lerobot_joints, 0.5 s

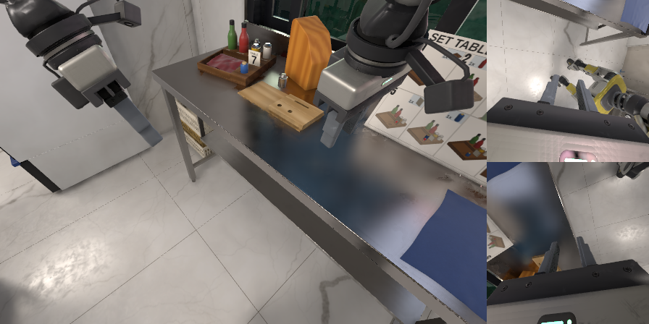R joints 129 41 -113 121 -72 81 39, 374 -149 252, 15 -6 -99, -56 82 -14, 35. L joints 88 56 -70 114 114 -88 9, 369 146 254, -10 -42 -90, -77 -53 34, 34. Torso joints 472. Base. Head 0 49. Camera 118 0 472, 66 0 -75, 0 -100 0
{"right_j1.pos": 129.3, "right_j2.pos": 40.6, "right_j3.pos": -112.5, "right_j4.pos": 121.3, "right_j5.pos": -72.0, "right_j6.pos": 80.7, "right_j7.pos": 39.1, "right_grip.pos": 32, "left_j1.pos": 88.1, "left_j2.pos": 55.8, "left_j3.pos": -70.2, "left_j4.pos": 114.1, "left_j5.pos": 114.3, "left_j6.pos": -88.5, "left_j7.pos": 9.0, "left_grip.pos": 31, "t1.pos": 471.8, "forward.pos": 0.0, "left.pos": 0.0, "turn_left.pos": 0.0, "pan.pos": 0.1, "tilt.pos": 48.8}

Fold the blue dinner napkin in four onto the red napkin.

{"right_j1.pos": 129.3, "right_j2.pos": 40.7, "right_j3.pos": -112.5, "right_j4.pos": 121.3, "right_j5.pos": -72.0, "right_j6.pos": 80.8, "right_j7.pos": 39.0, "right_grip.pos": 32, "left_j1.pos": 88.1, "left_j2.pos": 55.6, "left_j3.pos": -70.3, "left_j4.pos": 114.1, "left_j5.pos": 114.2, "left_j6.pos": -88.4, "left_j7.pos": 9.2, "left_grip.pos": 31, "t1.pos": 471.8, "forward.pos": 28.9, "left.pos": -4.5, "turn_left.pos": -17.2, "pan.pos": 0.2, "tilt.pos": 48.7}
